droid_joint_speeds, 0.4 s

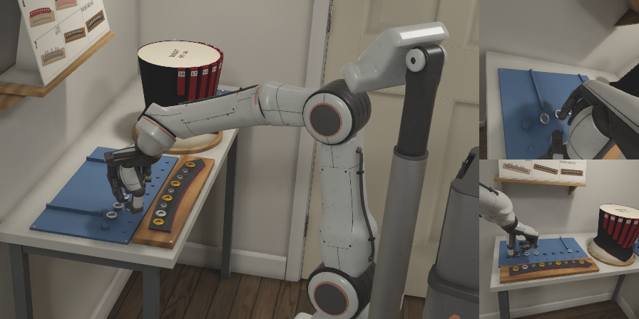R joints 4 3 112 -39 40 35, 641 -94 33, -1 0 -100, 86 -51 -1, 12, tips 24 43 154, 25 90 157, 9 62 105, -14 57 94, -31 56 84. Torso joints 279. Base. Camera -260 1199 955, 38 -81 -45, -89 -45 6

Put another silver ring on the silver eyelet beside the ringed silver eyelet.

[-0.13, 0.20, -0.19, -0.28, 0.19, 0.40, 0.91, 0.000, 0.000, 0.000, 0.000, 0.000, 0.000, 0.000, 0.000, 0.000, 0.000, 0.000, 0.000, 0.000, 0.000, 0.000, 0.000, 0.000, 0.000, 0.000]
